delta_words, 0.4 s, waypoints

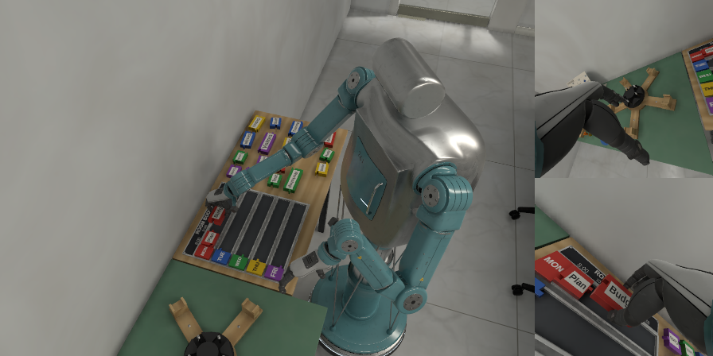R -207 1363 1040, 1 100 0, -94 1 33, 29, tips 15 16 124, 15 76 125, 6 44 63. L 80 1127 616, 0 100 0, 96 0 29, 96, tips 15 12 123, 21 -106 124, 4 -106 125. Base. Camera 1450, -1 75 66, 100 2 0

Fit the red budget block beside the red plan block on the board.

R left 8 near 3 tipaway 0 close 15t501516497i502484497m500500500 L right 0 B500500500
